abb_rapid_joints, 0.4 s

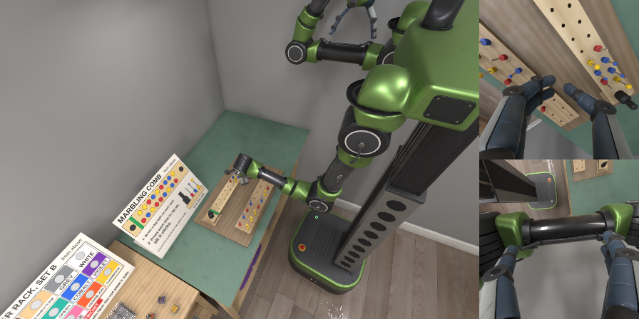R joints 0 78 130 0 112 0, 259 -219 1526, 0 0 -100, 100 0 0, 126, tips 0 -75 146, 12 74 147, -12 74 147. L joints 7 2 102 29 -76 132, 524 223 916, 0 0 -100, 76 -65 0, 12, tips 0 15 146, 12 -14 146, -12 -14 147. Torso joints 726. Base. Camera 77 759 1898, 42 -50 -76, -83 -55 -9
T_ROB_R: MoveAbsJ [-0.4,78.4,129.9,-0.2,111.7,0.2], vmax, fine, tool0;
T_ROB_R: g_MoveTo 126.1;
T_ROB_R: Set_thumb [0.0,-74.8,145.6];
T_ROB_R: Set_index [11.5,73.6,146.7];
T_ROB_R: Set_middle [-11.5,73.6,146.7];
T_ROB_L: MoveAbsJ [7.0,1.6,102.3,29.3,-76.0,132.3], vmax, fine, tool0;
T_ROB_L: g_MoveTo 11.9;
T_ROB_L: Set_thumb [0.0,15.2,145.7];
T_ROB_L: Set_index [11.5,-13.6,146.4];
T_ROB_L: Set_middle [-11.5,-13.9,146.7];
Set_torso [726.2];
Set_base [0.0,0.0,0.0];

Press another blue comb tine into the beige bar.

T_ROB_R: MoveAbsJ [-0.4,78.3,129.8,-0.2,111.9,0.2], vmax, fine, tool0;
T_ROB_L: MoveAbsJ [10.2,-13.7,116.8,28.9,-75.5,132.5], vmax, fine, tool0;
T_ROB_L: g_MoveTo 11.5;
T_ROB_L: Set_thumb [0.0,15.3,145.7];
T_ROB_L: Set_index [11.5,-13.5,146.4];
T_ROB_L: Set_middle [-11.5,-13.5,146.7];
